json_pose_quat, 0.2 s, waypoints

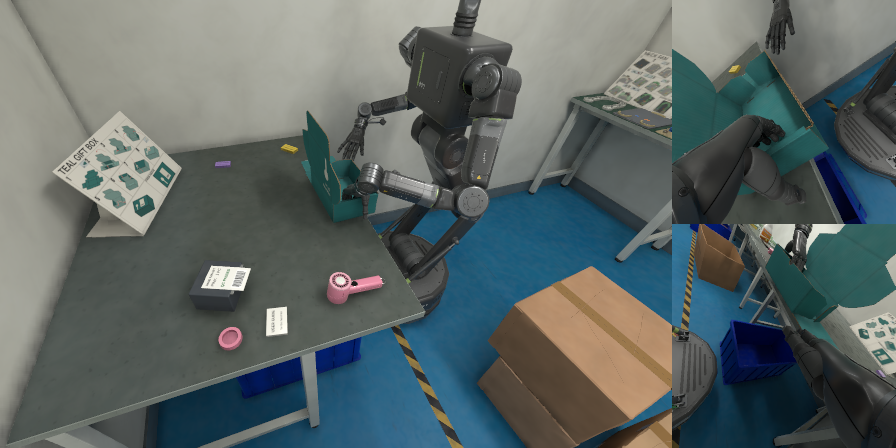R 188 -296 779, 13 14 -98, 64 75 19, 30, tips 57 104 74, 27 143 97, 5 154 102, -18 145 97, -53 122 81. L 350 124 832, -3 6 -100, -4 100 6, 85, tips 15 3 125, 21 -97 126, 4 -96 126, -12 -97 121, -27 -97 106. Base. Camera 735 919 1569, -25 -69 -68, -94 33 2
{"right": {"position": [0.188, -0.296, 0.779], "rotation": [0.036, 0.345, 0.934, 0.088], "gripper": 0.030, "thumb": [0.057, 0.104, 0.074], "index": [0.027, 0.143, 0.097], "middle": [0.005, 0.154, 0.102], "ring": [-0.018, 0.145, 0.097], "little": [-0.053, 0.122, 0.081]}, "left": {"position": [0.350, 0.124, 0.832], "rotation": [0.013, 0.022, -0.999, -0.031], "gripper": 0.085, "thumb": [0.015, 0.003, 0.125], "index": [0.021, -0.097, 0.126], "middle": [0.004, -0.096, 0.126], "ring": [-0.012, -0.097, 0.121], "little": [-0.027, -0.097, 0.106]}, "base": [0.000, 0.000, 0.000]}

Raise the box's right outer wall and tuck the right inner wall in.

{"right": {"position": [0.189, -0.271, 0.743], "rotation": [0.030, 0.314, 0.944, 0.093], "gripper": 0.031, "index": [0.026, 0.143, 0.097], "middle": [0.005, 0.153, 0.102], "little": [-0.053, 0.122, 0.082]}, "left": {"rotation": [0.005, 0.024, -0.999, -0.037], "middle": [0.004, -0.096, 0.125], "ring": [-0.012, -0.097, 0.122]}, "base": [0.000, -0.001, 0.000]}
